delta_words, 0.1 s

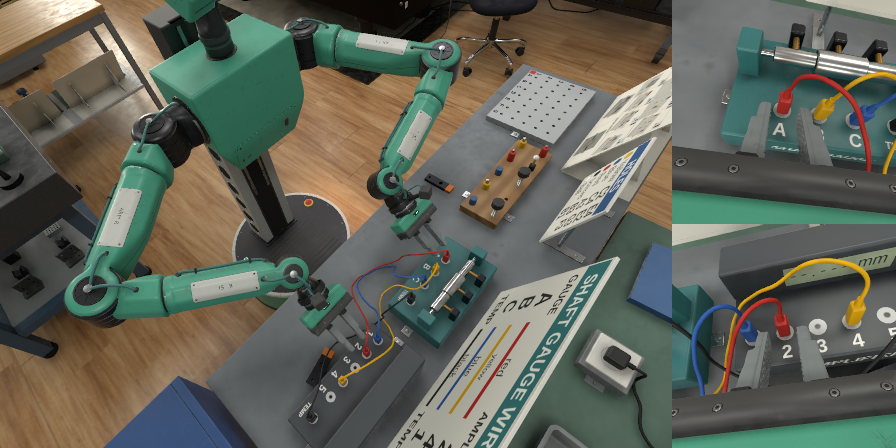R -53 814 239, 59 60 -54, -68 1 -73, 26. L 162 817 464, 59 60 -54, -68 1 -73, 26. Base. Camera 1726, -10 82 56, 99 11 0

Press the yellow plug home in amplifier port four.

R left 29 up 16 away 1 tipaway 0 L left 18 up 20 away 22 tipaway 0 B500500500
